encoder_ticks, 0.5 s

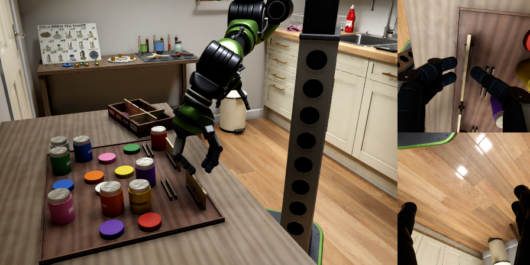R joints 3 -9 66 -9 -97 3, 246 -268 771, -2 -16 -99, 100 -1 -2, 126, tips 0 -75 146, 12 74 147, -12 74 147. L joints 94 -1 88 29 -68 120, 89 620 925, -9 -7 -99, 75 65 -11, 18, tips 0 18 145, 12 -17 146, -12 -17 146. Torso joints 845. Base. Camera -155 1281 1308, 32 -86 -39, -94 -35 0
2084,1942,2795,1950,940,2081,126,0,-75,146,12,74,147,-12,74,147,3117,2034,3050,2373,1276,3414,18,0,18,145,12,-17,146,-12,-17,146,845,0,0,2048

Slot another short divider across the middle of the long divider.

2085,1942,2795,1950,941,2081,126,0,-75,146,12,74,147,-12,74,147,3113,2048,2952,2391,1351,3372,18,0,18,145,12,-17,146,-12,-16,146,845,0,0,2048
